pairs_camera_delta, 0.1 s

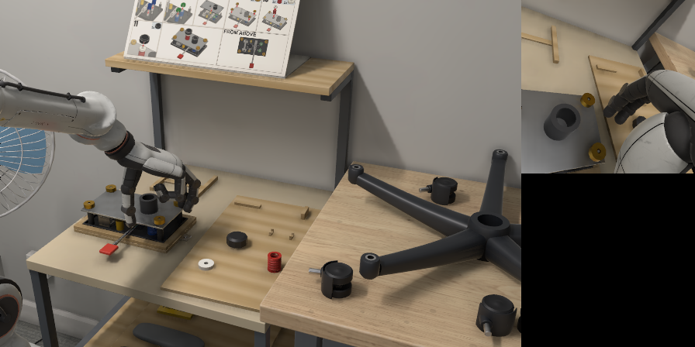R -229 83 1413, 0 90 44, 84 -24 49, 110, tips 22 1 177, 34 131 178, 9 133 178, -14 57 94, -30 55 84. Base. Camera 785, 1 -90 -44

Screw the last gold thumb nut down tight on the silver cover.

position x=-1 y=-2 z=-2 rotation rx=-0.5 ry=-0.2 rz=+0.6 grip=-23 thumb thumb_x=+0 thumb_y=+13 thumb_z=+0 index index_x=+0 index_y=-13 index_z=+0 middle middle_x=+0 middle_y=-12 middle_z=+0 ring ring_x=+0 ring_y=-1 ring_z=-1 little little_x=+1 little_y=+0 little_z=+0 | base forward=+0 left=+0 turn_left=+0.0
